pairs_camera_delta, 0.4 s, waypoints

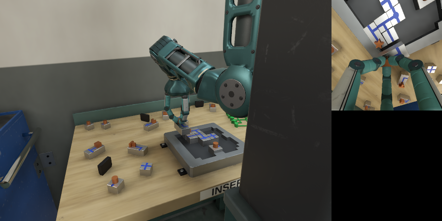R 49 30 649, 4 93 36, -64 30 -70, 5, tips 0 -11 151, 10 6 151, -9 5 151. Base. Camera 366, -5 -93 -36

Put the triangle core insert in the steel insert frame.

position x=+1 y=+40 z=+18 rotation rx=-1.5 ry=+0.1 rz=-1.6 grip=+46 thumb thumb_x=+0 thumb_y=+36 thumb_z=-29 index index_x=-41 index_y=-25 index_z=-48 middle middle_x=+42 middle_y=-25 middle_z=-49 | base forward=+0 left=+0 turn_left=+0.0
